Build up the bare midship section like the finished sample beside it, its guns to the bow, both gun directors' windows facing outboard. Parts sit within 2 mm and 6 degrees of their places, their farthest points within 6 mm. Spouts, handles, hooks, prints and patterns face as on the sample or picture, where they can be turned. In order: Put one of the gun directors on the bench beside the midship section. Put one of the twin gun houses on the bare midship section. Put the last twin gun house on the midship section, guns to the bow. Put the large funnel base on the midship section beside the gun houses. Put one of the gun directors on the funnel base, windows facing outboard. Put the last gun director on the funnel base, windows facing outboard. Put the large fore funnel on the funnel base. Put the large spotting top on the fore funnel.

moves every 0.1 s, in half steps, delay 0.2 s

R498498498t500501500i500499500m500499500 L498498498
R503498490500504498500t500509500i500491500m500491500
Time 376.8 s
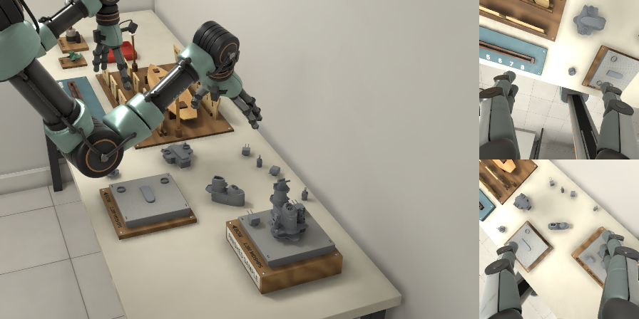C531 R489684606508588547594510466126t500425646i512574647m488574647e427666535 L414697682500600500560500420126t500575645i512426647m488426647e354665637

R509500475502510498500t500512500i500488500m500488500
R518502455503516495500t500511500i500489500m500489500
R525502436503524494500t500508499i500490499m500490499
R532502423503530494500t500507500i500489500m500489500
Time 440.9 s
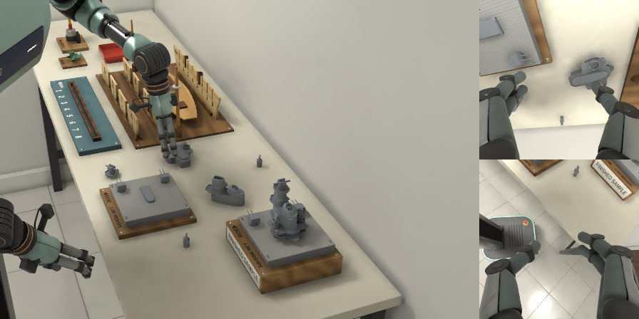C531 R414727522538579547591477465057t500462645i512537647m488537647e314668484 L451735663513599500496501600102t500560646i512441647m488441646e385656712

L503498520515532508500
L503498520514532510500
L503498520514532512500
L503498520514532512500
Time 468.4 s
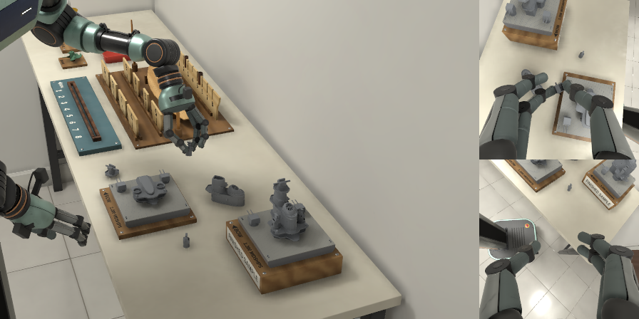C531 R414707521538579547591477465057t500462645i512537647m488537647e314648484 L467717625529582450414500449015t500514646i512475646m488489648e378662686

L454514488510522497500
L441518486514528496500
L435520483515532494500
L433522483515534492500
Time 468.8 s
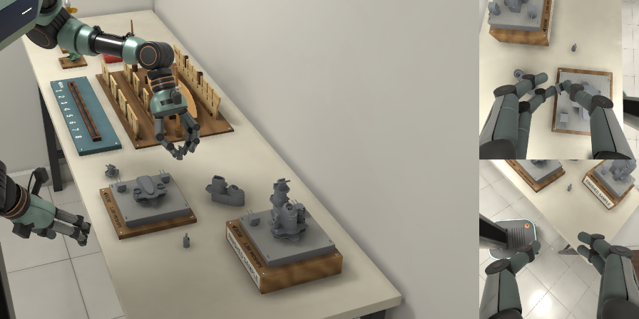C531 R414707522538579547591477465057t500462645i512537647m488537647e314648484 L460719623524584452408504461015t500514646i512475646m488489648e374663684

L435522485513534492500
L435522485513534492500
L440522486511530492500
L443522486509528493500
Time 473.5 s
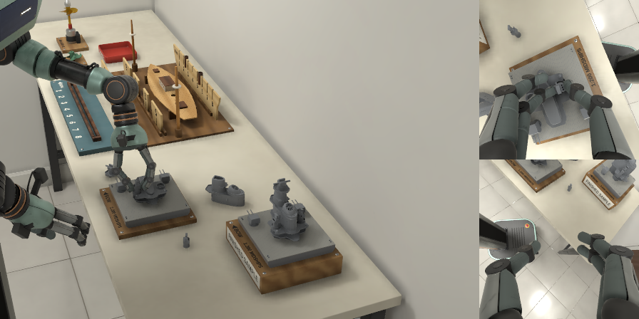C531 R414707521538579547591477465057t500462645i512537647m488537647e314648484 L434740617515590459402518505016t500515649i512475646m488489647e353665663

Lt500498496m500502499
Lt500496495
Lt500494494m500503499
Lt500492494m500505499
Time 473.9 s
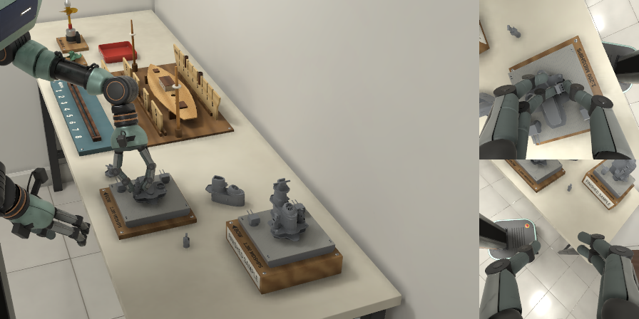C531 R414707521538579547591477465057t500462645i512537647m488537647e314648484 L434740616515590459402518505016t500515647i512475646m488489647e353665663

L500498502t500491496m500508498
Lt500491499m500511498
hold
hold
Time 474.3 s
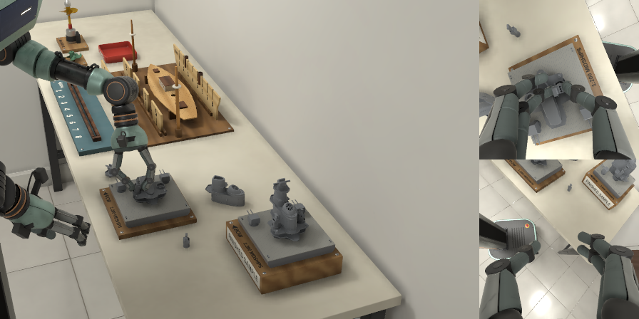C531 R414707521538579547591477465057t500462645i512537647m488537647e314648484 L434741617515590459402518505014t500512643i512475646m488487648e353665663

Lt500501501m500504497
L500500500502500500500t500502502m500505497
L500500500502498498500t500502502
L500498500505496493500m500508496
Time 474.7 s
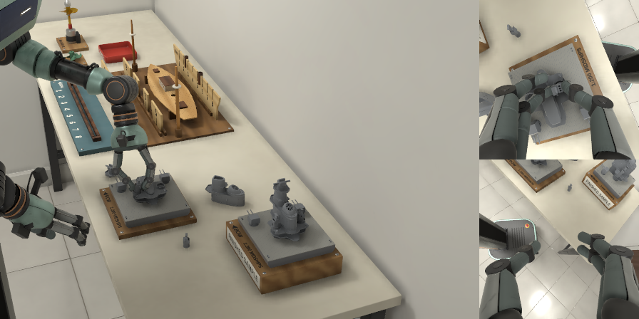C531 R414707521538579547591477465057t500462645i512537647m488537647e314648484 L434740617515590460402518505015t500513645i512475646m488487648e353665663

L498500498510494488500t500497500m500510495
L495500497516490484500t500494498m500511494
L495500497518488481500
L495500497514492484500
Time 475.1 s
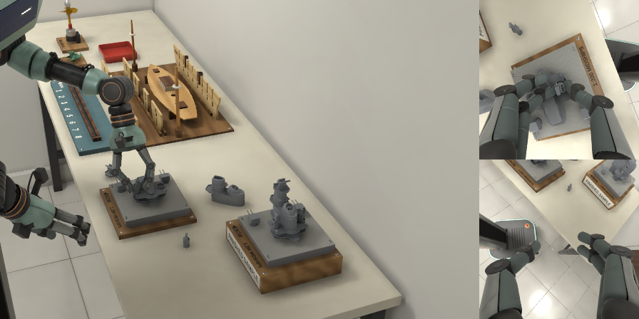C531 R414707521538579547591477465057t500462645i512537647m488537647e314648484 L434740616522591466403524503017t500516648i512475646m488490646e347664656

L498502498507496491500t500494497m500501502
L500502502502498498500t500492495
Lt500490493m500504502
Lt500490493m500507500
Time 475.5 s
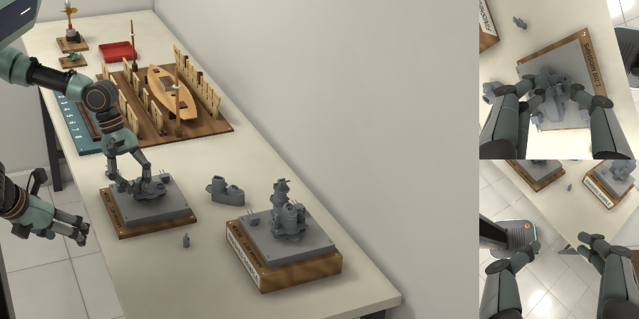C531 R414707521538579547591477465057t500462645i512537647m488537647e314648484 L433741616532591474406533500016t500515647i512475646m488488647e342662648

Lm500512497
Lt500493497m500514494
Lt500501497m500497498
Lt500506498m500492499
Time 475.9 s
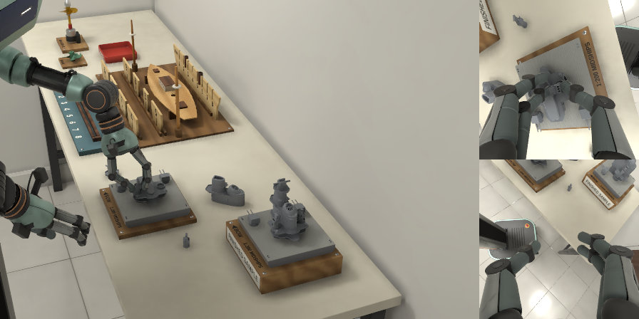C531 R414707521538579547591477465057t500462645i512537647m488537647e314648484 L433741616532591475405533500014t500511643i512475646m488486650e342662648

Lt500510498m500492498
Lt500512500m500492498
Lt500505503m500501498
Lt500499504m500504499
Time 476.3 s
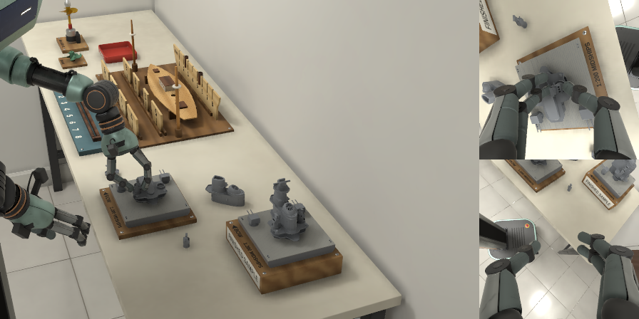C531 R414707521538579547591477465057t500462645i512537647m488537647e314648484 L434741616532591474405533500023t500518641i512475646m488480648e342662648

hold
hold
Lt500499501
Lm500501500
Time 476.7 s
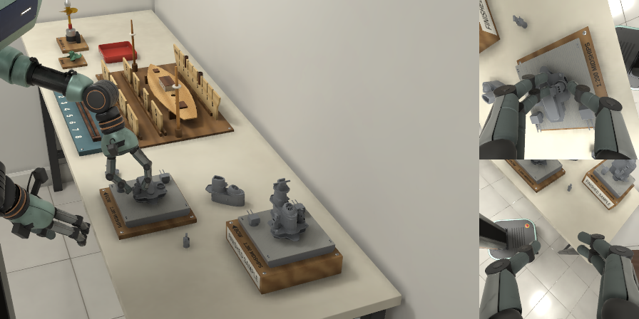C531 R414707521538579547591477465057t500462645i512537647m488537647e314648484 L434741616532591474405533500024t500520645i512475646m488482646e342662648

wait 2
L502496502495502507500
L502492502488504514500
L505490503486506516500
L505492503486506516500
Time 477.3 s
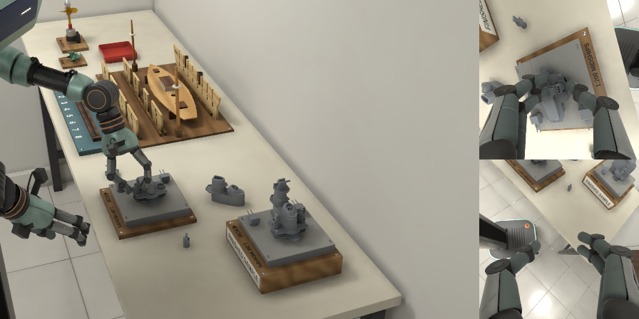C531 R414707521538579547591477465057t500462645i512537647m488537647e314648484 L434740616528592472404529500023t500519645i512475646m488483647e345663652

L505494503490504512500
L502496502493502509500
L500496500
L500498500498500502500
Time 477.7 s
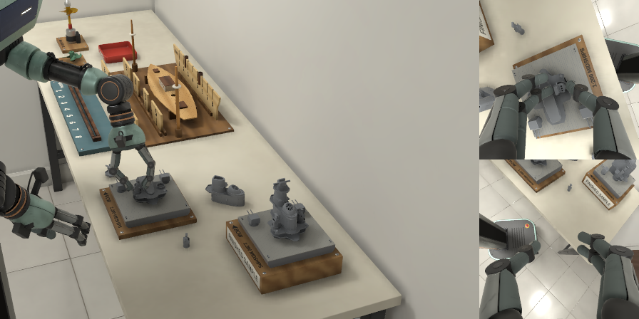C531 R414707522538579547591477465057t500462645i512537647m488537647e314648484 L434739616518591463402520501023t500519645i512475646m488483647e351665660

hold
hold
hold
hold
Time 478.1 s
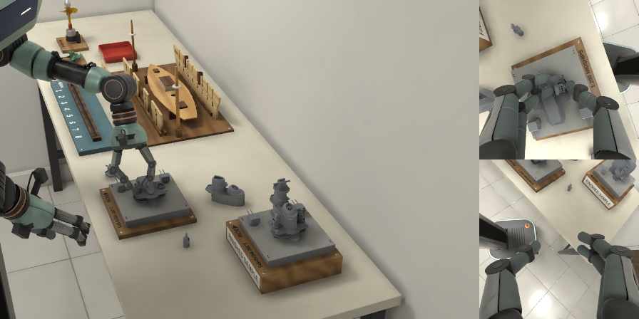C531 R414707521538579547591477465057t500462645i512537647m488537647e314648484 L434739616516591462402518501023t500519645i512475646m488483647e352665661

L498500502
hold
hold
L500500500
hold
hold
Lt500493500m500507500
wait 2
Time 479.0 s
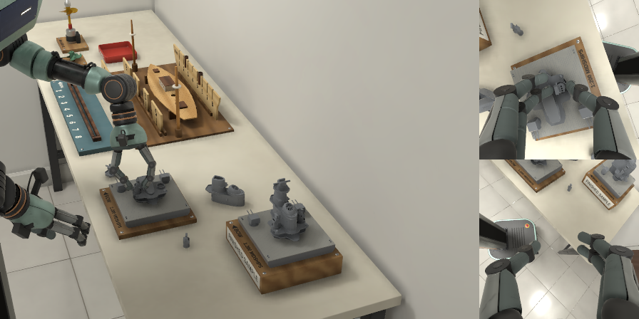C531 R414707521538579547591477465057t500462645i512537647m488537647e314648484 L434739616516591462402518501023t500519645i512475646m488484647e352665661

Lm500506499
Lt500496499m500509498
Lt500495499m500512497
Lt500493498m500513496
Lt500492497m500514495
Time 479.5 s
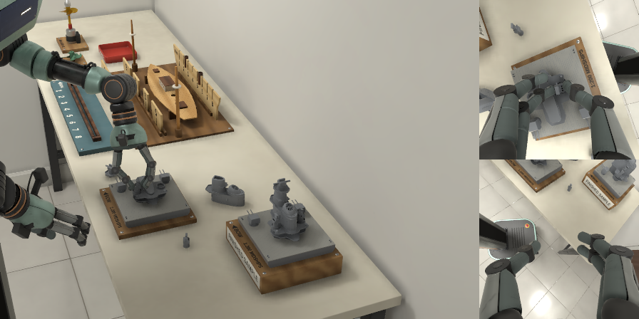C531 R414707521538579547591477465057t500462645i512537647m488537647e314648484 L434739616516591462402518501016t500514646i512475646m488488648e352665661

Lt500491496m500515494
Lt500490495m500515493
hold
hold
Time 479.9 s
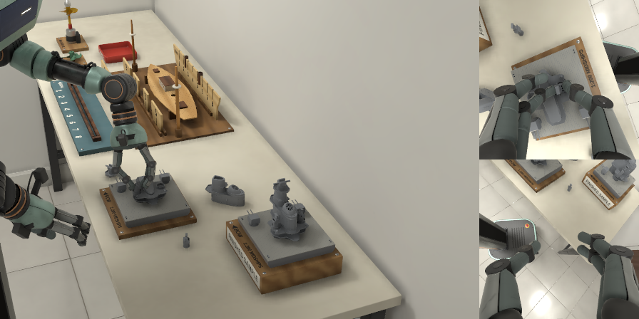C531 R414707521538579547591477465057t500462645i512537647m488537647e314648484 L434739616516591462402518501014t500513646i512475646m488489648e352665661

L496500501501496494500
L496500501502490488500
L494500499502488488500
L494500499503490490500
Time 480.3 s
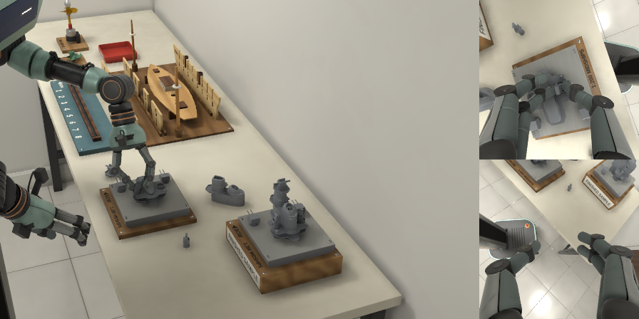C531 R414707521538579547591477465057t500462645i512537647m488537647e314648484 L434739616521591463403522498014t500513645i512475646m488489648e348664659

hold
L500500502502498498500
L500500502500500498500
hold
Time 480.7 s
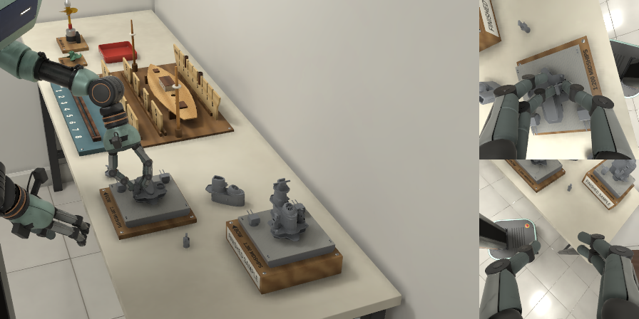C531 R414707521538579547591477465057t500462645i512537647m488537647e314648484 L434739616528590466404527494014t500513645i512475646m488489647e345663656

Lt500499501m500503499
L500500500m500504498
L502500500503504504500m500506497
L502502502503506506500t500497500m500508496
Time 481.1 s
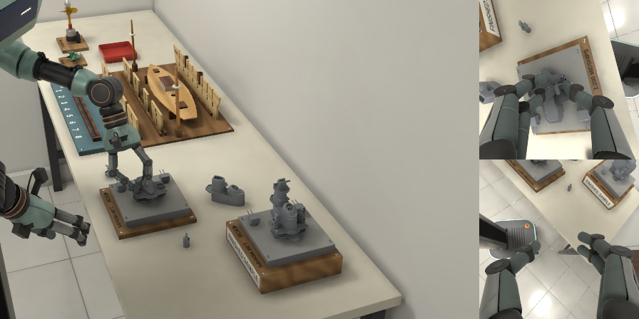C531 R414707521538579547591477465057t500462645i512537647m488537647e314648484 L434739616528590466404528494015t500514646i512475646m488488648e344662656

L502504502503504504500t500495498m500510495
L502504502t500493497m500511495
L502506502
L500506502
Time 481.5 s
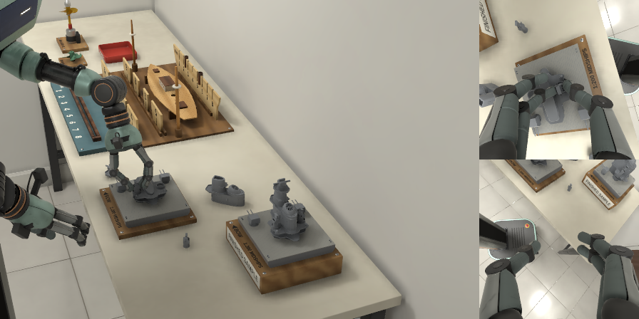C531 R414707521538579547591477465057t500462645i512537647m488537647e314648484 L434739616525591466403525497015t500514646i512475646m488489646e346664656

L500506502t500498499m500502501
L500508502t500497498m500504501
L500500502m500506501
Lt500496498m500510498
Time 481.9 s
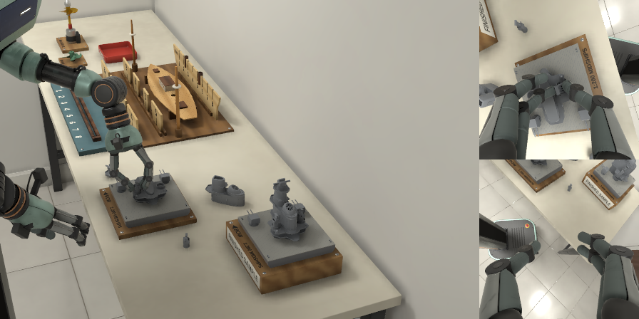C531 R414707521538579547591477465057t500462645i512537647m488537647e314648484 L434740616525591467403525497015t500513646i512475646m488487648e346664656

Lt500495498m500512496
Lt500493498m500512495
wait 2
Lt500506500m500494500
Lt500510499m500490500
Lt500512499
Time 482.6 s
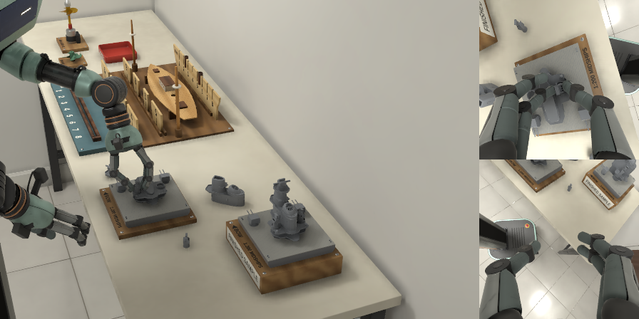C531 R414707521538579547591477465057t500462645i512537647m488537647e314648484 L434740616525591467403525497016t500514646i512475646m488488649e346664656

Lt500508500m500493500
Lt500499500m500499499
Lt500495501m500502499
Lt500495500m500503498
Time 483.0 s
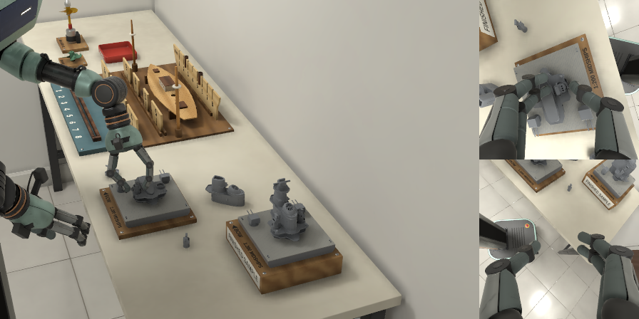C531 R414707521538579547591477465057t500462645i512537647m488537647e314648484 L434740616525591467403525497030t500525645i512475646m488479648e346664656

Lt500497500
hold
hold
L500484502t500510500i500497500m500489500
L500468500t500516500i500490500m500483500
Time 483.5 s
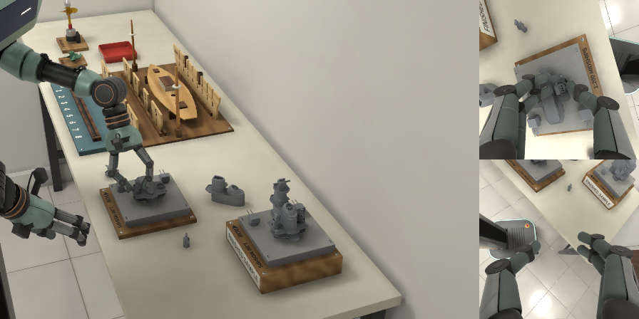C531 R414707521538579547591477465057t500462645i512537647m488537647e314648484 L434740616525591467403525497024t500520645i512475646m488482647e346664656

L505460495498502500500t500515500
L514462486496506501500i500493500
L530468472492512499500
L546476455490516499500
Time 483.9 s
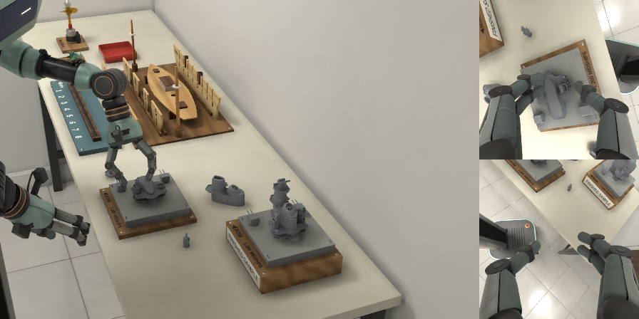C531 R414707521538579547591477465057t500462645i512537647m488537647e314648484 L435733615524591465403525498049t500534646i512467646m488468647e346663656

L559484443488520502500
L566492436484524502500
L569498434484526502500
L568504434484524502500
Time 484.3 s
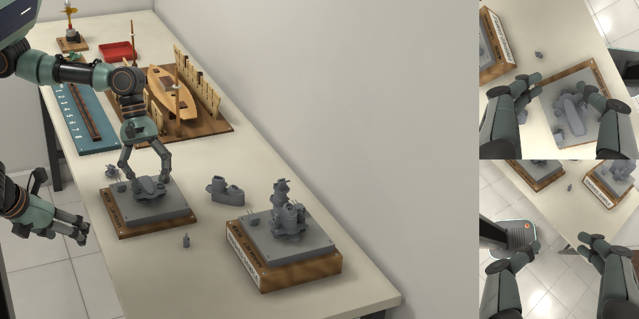C531 R414707521538579547591477465057t500462645i512537647m488537647e314648484 L447729602517587453404525511053t500536646i512466646m488466647e361671650

L566512434484524502500
L558520441486522502500
L548524453488518502500
L534528467490512501500
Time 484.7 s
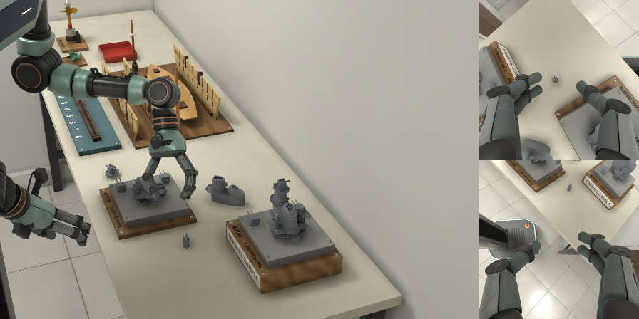C531 R414707521538579547591477465057t500462645i512537647m488537647e314648484 L461731588506581442407525525053t500536646i512466646m488466647e381675642

L518532483494506501500
L505534495
L498530500
L498522502
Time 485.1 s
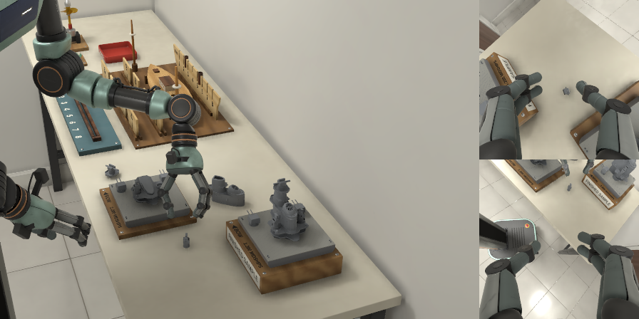C531 R414707521538579547591477465057t500462645i512537647m488537647e314648484 L466738582502578438408525530053t500536646i512466646m488466647e390675639

L498512502
hold
hold
hold
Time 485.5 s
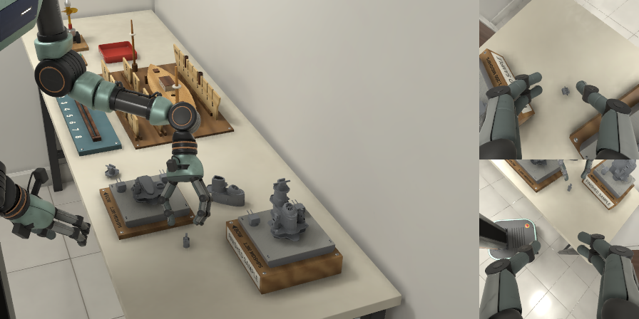C531 R414707521538579547591477465057t500462645i512537647m488537647e314648484 L466742582502579438408526530053t500536646i512466646m488466647e391675639

hold
hold
L498496500
hold
L498498502
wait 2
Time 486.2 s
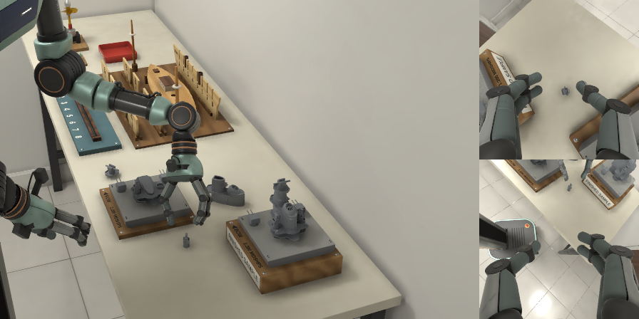C531 R414707521538579547591477465057t500462645i512537647m488537647e314648484 L466741582502579438408526530053t500536646i512466646m488466647e391675639

hold
L499514504t500495500i500505500m500505500
L497534505
L499548504t500495500m500505500
L499554504t500495500i500505500m500505500
L500542502t500495500i500505500m500505500
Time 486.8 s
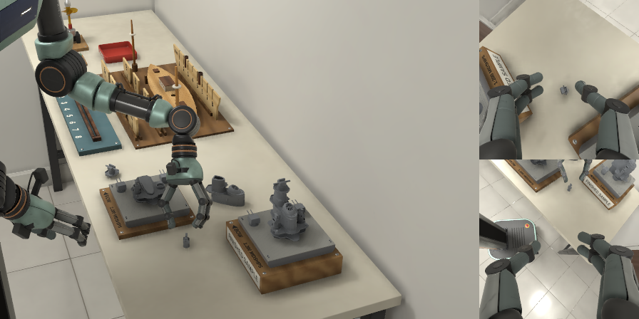C531 R414707521538579547591477465057t500462645i512537647m488537647e314648484 L466747583502579438408526530046t500532646i512469647m488469647e393675639

L498528502t500499500i500501500m500501500
L498512502t500493498i500505499m500505499
Lt500498500i500502500m500502500
Lt500494499i500504499m500504499
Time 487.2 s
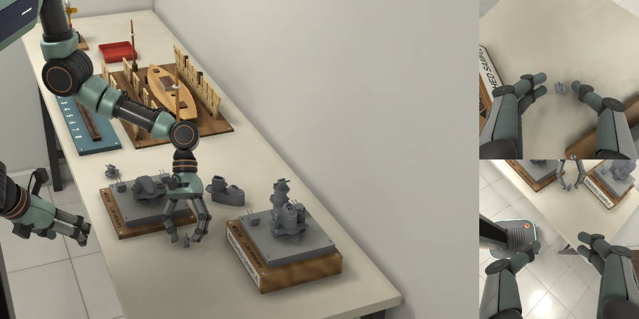C531 R414707521538579547591477465057t500462645i512537647m488537647e314648484 L466755583502578438408526530038t500528646i512473646m488473647e396675638

Lt500501500i500499500m500499500
Lt500492500i500500501m500508500
Lt500489501i500499501m500508502
hold
Lm500510500
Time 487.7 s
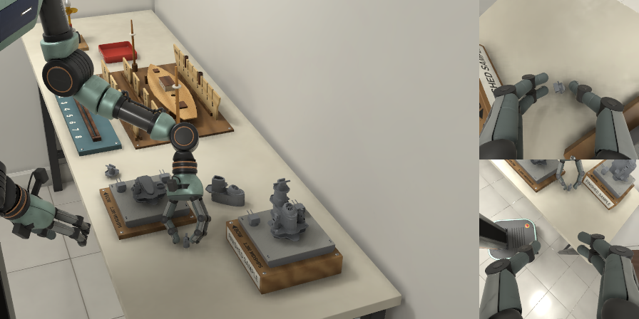C531 R414707521538579547591477465057t500462645i512537647m488537647e314648484 L466755583502579438408526530028t500522645i512475646m488478646e395675638

Lm500508499
Lm500507499
Lt500498499m500509498
Lt500497499m500513497
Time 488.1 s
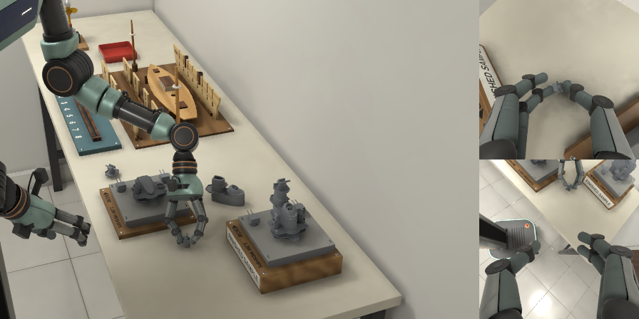C531 R414707521538579547591477465057t500462645i512537647m488537647e314648484 L466755583502579438408526530016t500514646i512475647m488486648e395675638

Lt500495498m500514495
Lt500493497m500516494
Lt500491496m500515493
Lt500489496
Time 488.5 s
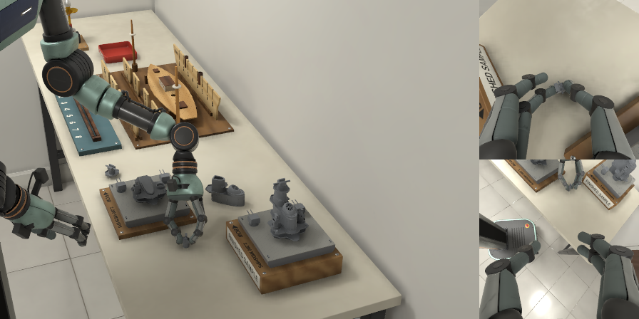C531 R414707521538579547591477465057t500462645i512537647m488537647e314648484 L466755583502579438408526530016t500515646i512475647m488489648e395675638

hold
L498496500
L498484500
L500472500
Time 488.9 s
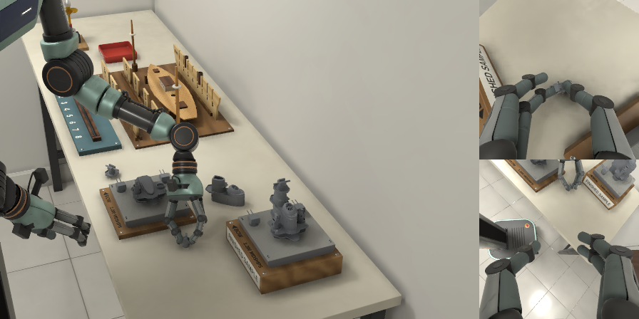C531 R414707521538579547591477465057t500462645i512537647m488537647e314648484 L466755583502579438408526530015t500514646i512475647m488489648e395675638

L500464502
L498466502
L498480502
hold
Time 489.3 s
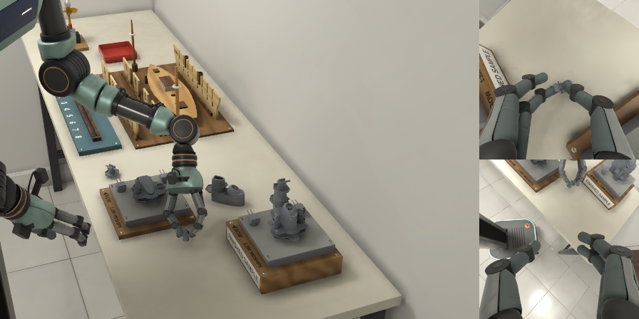C531 R414707521538579547591477465057t500462645i512537647m488537647e314648484 L466749583502579438408526530015t500514646i512475647m488489648e393675639

L500496500
hold
L498496502
L492486513500498500500
L486474528500494500500
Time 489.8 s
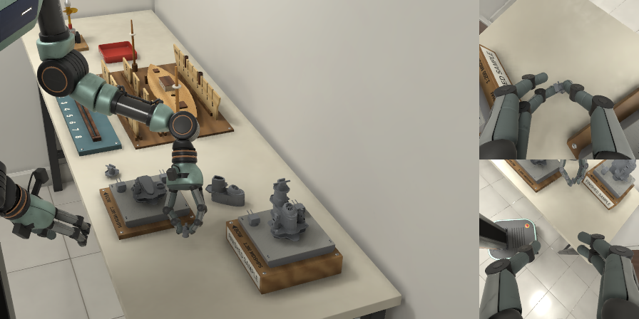C531 R414707521538579547591477465057t500462645i512537647m488537647e314648484 L466748583502579438408526530015t500514646i512475647m488489648e392675639

L476460548500490498500
L470450563502486498500
L464446578502484498500
L461448584500482498500
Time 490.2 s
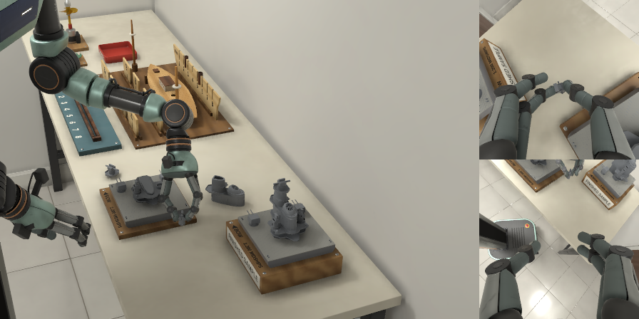C531 R414707521538579547591477465057t500462645i512537647m488537647e314648484 L462740592507579439406526523015t500514646i512475647m488489648e382675647

L458456589500480500500
L458464589500480500500
L461476582500482498500
L467490569500486498500
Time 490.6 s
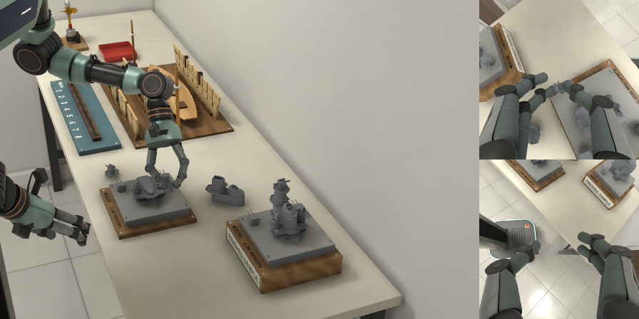C531 R414707521538579547591477465057t500462645i512537647m488537647e314648484 L453730611516580442404527510015t500514646i512475647m488489648e370669670

L478506545502490500500
L485520526502494500500
L493526511
L499526504
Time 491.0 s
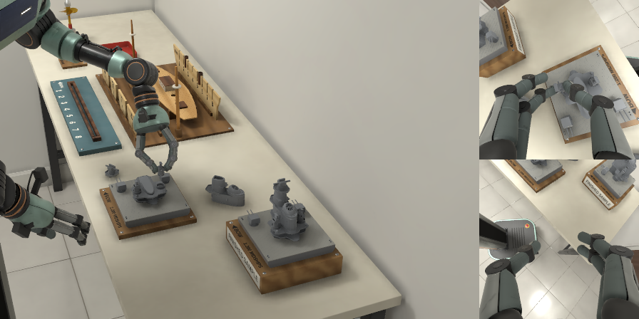C531 R414707522538579547591477465057t500462645i512537647m488537647e314648484 L448731622522580444404528502015t500514646i512475647m488489648e365661682

L500520500
L500516500
L500510500
hold
